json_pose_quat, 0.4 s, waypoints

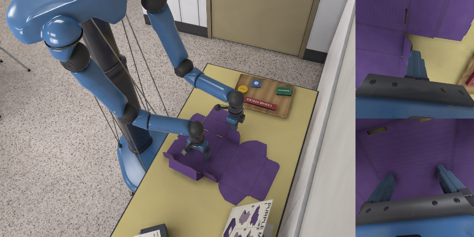R 454 4 775, 0 0 -100, -98 -18 0, 94. L 527 205 844, 1 -1 -100, -19 98 -1, 0. Base. Camera 1016 -550 2189, -45 37 -81, 74 67 -11
{"right": {"position": [0.454, 0.004, 0.775], "rotation": [0.000, 0.768, -0.641, 0.001], "gripper": 0.094}, "left": {"position": [0.527, 0.205, 0.844], "rotation": [0.003, -0.094, 0.996, -0.004], "gripper": 0.000}, "base": [0.000, 0.000, 0.000]}

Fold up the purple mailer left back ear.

{"right": {"position": [0.453, 0.004, 0.760], "rotation": [-0.001, 0.768, -0.641, -0.001]}, "left": {"position": [0.541, 0.142, 0.829], "rotation": [0.002, -0.093, 0.996, -0.008]}}
